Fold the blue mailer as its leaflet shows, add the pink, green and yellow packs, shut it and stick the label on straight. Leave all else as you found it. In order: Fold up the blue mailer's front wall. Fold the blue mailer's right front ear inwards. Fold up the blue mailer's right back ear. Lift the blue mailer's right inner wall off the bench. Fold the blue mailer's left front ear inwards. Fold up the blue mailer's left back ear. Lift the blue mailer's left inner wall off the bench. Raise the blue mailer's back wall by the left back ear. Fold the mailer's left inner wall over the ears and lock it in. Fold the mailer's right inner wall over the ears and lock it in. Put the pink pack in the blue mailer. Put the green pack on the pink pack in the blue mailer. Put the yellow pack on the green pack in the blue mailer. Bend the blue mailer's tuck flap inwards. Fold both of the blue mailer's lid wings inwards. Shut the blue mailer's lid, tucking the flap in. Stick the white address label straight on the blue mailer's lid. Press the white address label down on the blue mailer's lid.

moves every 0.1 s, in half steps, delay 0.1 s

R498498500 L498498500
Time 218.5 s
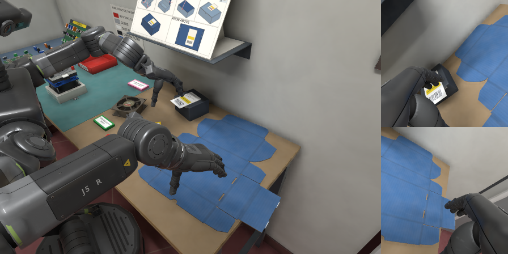C540 R495614339500600500583500556096t515488623i521606624m504606625r487607622l472604602e421559269 L472616433500600500417500444096t515512623i521394624m504394625r487393622l472396602e402579482

B500498501
B498493503
L498498500 B496486505
R498498498 B495478508
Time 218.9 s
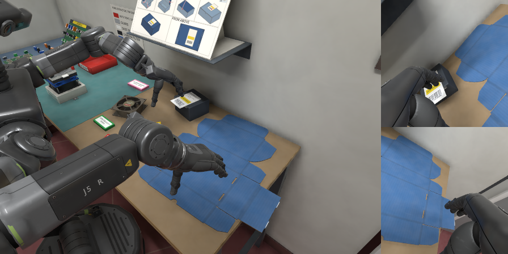C540 R495614339500600500583500556096t515488623i521606624m504606625r487607622l472604602e422559268 L472616432500600500417500444096t515512623i521394624m504394625r487393622l472396602e402579481

B494471511
B492464514
B490458516
B489453518
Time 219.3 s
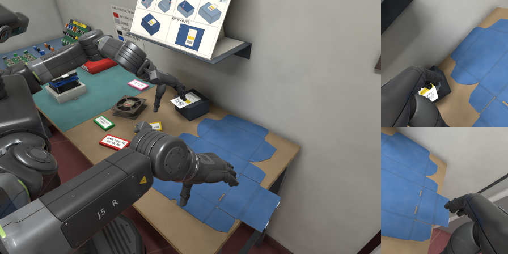C540 R502614331500600500581500559096t515488623i521606624m504606625r487607622l472604602e429559259 L475616423500600500419500441096t515512623i521394624m504394625r487393622l472396602e404579471

B489449519
B488445521
B488441522
B487438524
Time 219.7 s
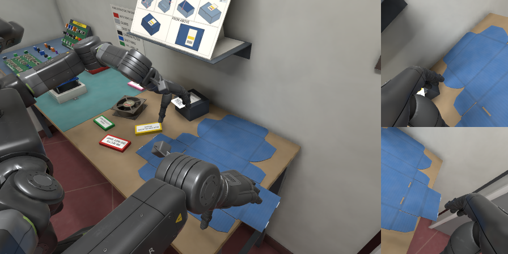C540 R511614320500600500578500563096t515488623i521606624m504606625r487607622l472604602e444559243 L480616411500600500422500437096t515512623i521394624m504394625r487393622l472396602e407579453

B487438524
B486436524
B486436524
B486437524
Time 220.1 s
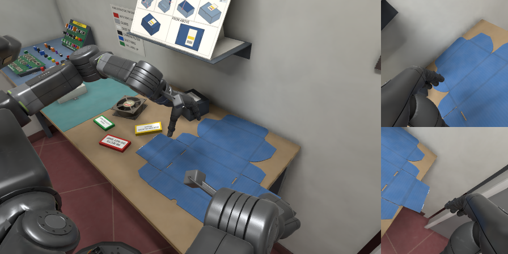C540 R527614304500600500573500569096t515488623i521606624m504606625r487607622l472604602e464559224 L489616392500600500428500431096t515512623i521394624m504394625r487393622l472396602e412579431

B487438524
B487442522
B488445521
B489449519
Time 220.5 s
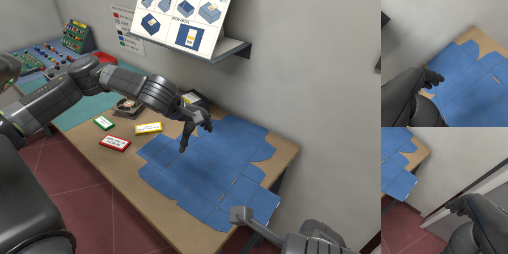C540 R542614291500600500568500574096t515488623i521606624m504606625r487607622l472604602e485559207 L498616376500600500432500426096t515512623i521394624m504394625r487393622l472396602e418579410

B490453518
B491460516
B492466513
B494473510
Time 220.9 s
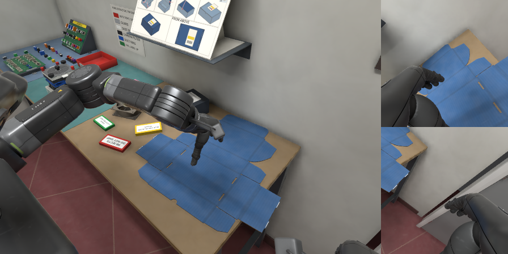C540 R554614282500600500564500577096t515488623i521606624m504606625r487607622l472604602e502559195 L505616365500600500436500423096t515512623i521394624m504394625r487393622l472396602e424579394

B495479508
B497486506
B498493503
hold
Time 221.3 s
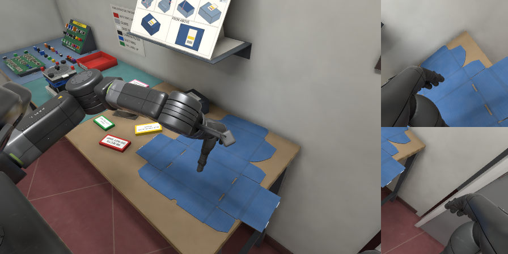C540 R559614279500600500562500578096t515488623i521606624m504606625r487607622l472604602e510559190 L508616361500600500438500422096t515512623i521394624m504394625r487393622l472396602e427579387

hold
hold
hold
hold
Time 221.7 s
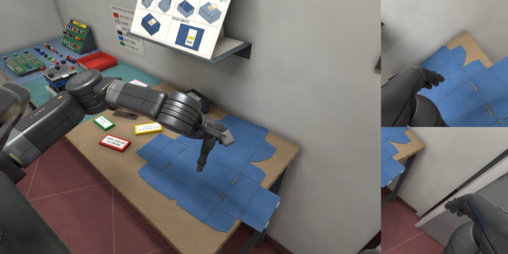C540 R558614279500600500562500578096t515488623i521606624m504606625r487607622l472604602e510559190 L508616361500600500438500422096t515512623i521394624m504394625r487393622l472396602e427579386

hold
hold
hold
R496494500 L498494500
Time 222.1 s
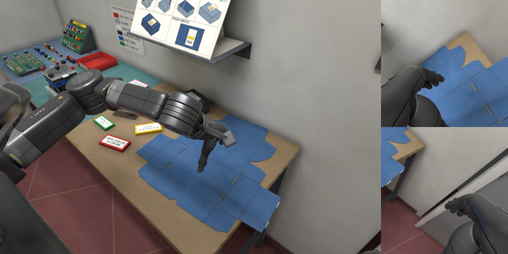C540 R559614279500600500562500578096t515488623i521606624m504606625r487607622l472604602e510559189 L508616361500600500438500422096t515512623i521394624m504394625r487393622l472396602e427579386

R498482498e505502491 L498480498e507518493
R498462496e511496487 L496462496e511526487
R496446496502500498500e515486486 L496446496502500498500e512522480
R496440498e515478490 L496442498e511512475
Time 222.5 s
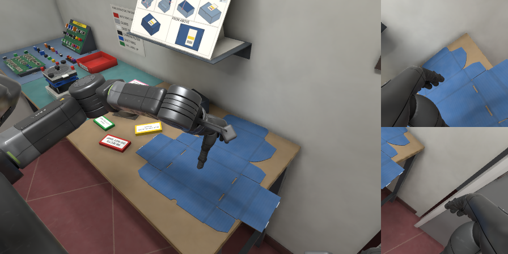C540 R559611279500600500562500578096t515488623i521606624m504606625r487607622l472604602e511559188 L508613361500600500438500422096t515512623i521394624m504394625r487393622l472396602e428582385

R496444502500500500500e515476494 L498446500e511510473
R498454504e518476498 L498456502e513514470
R500470504e516476498 L500474504498500502500e510520469
Le509528475
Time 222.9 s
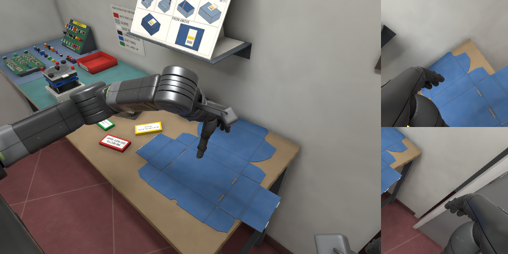C540 R558600279500600501562500578096t515488623i521606624m504606625r487607622l472604602e514555187 L508602360501600501438501422096t515512623i521394624m504394625r487393622l472396602e430584380

R500498502
hold
L498496500
hold
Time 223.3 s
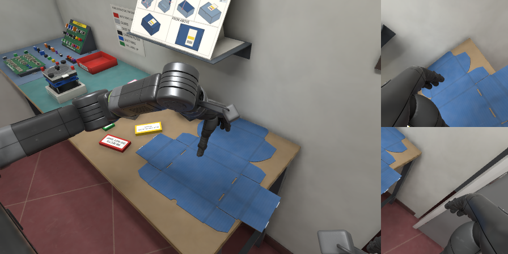C540 R559599279500600500562500578096t515488623i521606624m504606625r487607622l472604602e515553187 L508601361499600500438499422096t515512623i521394624m504394625r487393622l472396602e431588377

hold
Lm500503500
Li498500500m500520498r500513501l500503502
Li496500500m500547483r500540494l502524507
Li495500500m502556459r502561468l506556494
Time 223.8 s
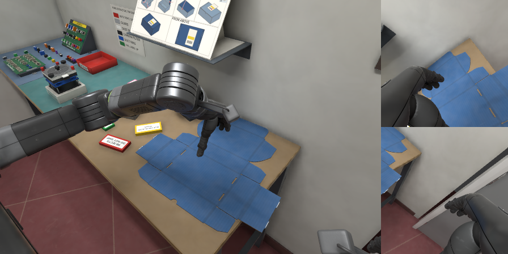C540 R559599279500600500562500578096t515488623i521606624m504606625r487607622l472604602e515553187 L508601361499600500438500422096t515512623i520394624m504406625r488400622l472397603e431588377

Lm502541454r503552451l507562465
Li498500500m502517466r502526452l505540454
R496498500 Lr501506473l502511463
Lr500500490l500500487
